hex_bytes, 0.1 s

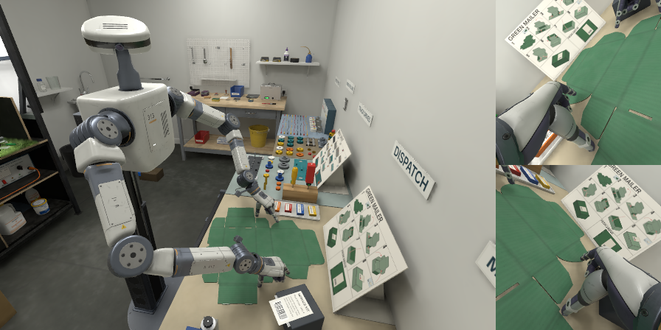R 105 792 584, 16 99 5, 93 -17 33, 71, tips 14 -12 123, 15 105 124, 6 44 75, -10 40 66, -22 39 60. L 101 792 922, 15 98 -9, -83 17 53, 72, tips 13 12 123, 15 -105 124, 6 -44 74, -10 -40 66, -22 -39 60. Base. Camera 812, 0 47 88, 100 -1 0

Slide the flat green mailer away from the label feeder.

84A7847EB8008008003FA80080080080080080080080080080080080080080080081A8317F980080080040A800800800800800800800800800800800800800800800800800800
